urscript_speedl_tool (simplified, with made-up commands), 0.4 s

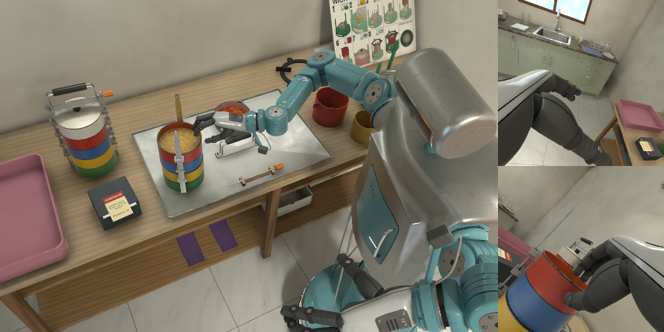R -99 944 888, -72 70 1, -70 -72 2, 30, tips 15 25 125, 21 69 125, 4 70 125. L 123 591 264, -54 54 65, 72 -10 68, 96, tips 15 12 123, 21 -106 124, 4 -106 125. Base. Camera 1137, 3 77 64, 100 -4 0

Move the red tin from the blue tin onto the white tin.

right: speedl(in_tool([0.001, -0.024, 0.024, 0.00, 0.00, 0.00]), a=5)
right: rq_move(175)
right: set_thumb([0.000, 0.000, 0.000])
right: set_index([0.000, 0.000, 0.000])
right: set_middle([0.000, 0.000, 0.000])
left: speedl(in_tool([0.000, 0.000, 0.000, 0.00, 0.00, 0.00]), a=5)
left: rq_move(0)
left: set_thumb([0.000, 0.000, 0.000])
left: set_index([0.000, 0.000, 0.000])
left: set_middle([0.000, 0.000, 0.000])
set_base([0.000, 0.000, 0.000])
